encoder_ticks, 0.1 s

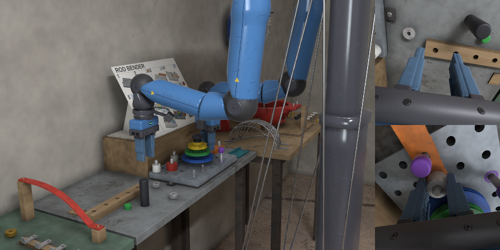R joints -17 2 88 0 -90 -64, 435 -109 67, 0 1 -100, -99 16 0, 28. L joints 9 -2 106 0 -103 -4, 418 272 137, 1 0 -100, -10 99 0, 38. Torso joints 823. Base. Camera -472 1233 546, 58 -78 -23, -80 -59 -2
1860,2074,3049,2051,1023,1316,28,2156,2023,3251,2048,876,2007,38,823,0,0,2048

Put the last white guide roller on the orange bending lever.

1860,2075,3049,2051,1023,1316,41,2156,2023,3251,2048,876,2007,38,823,0,0,2048
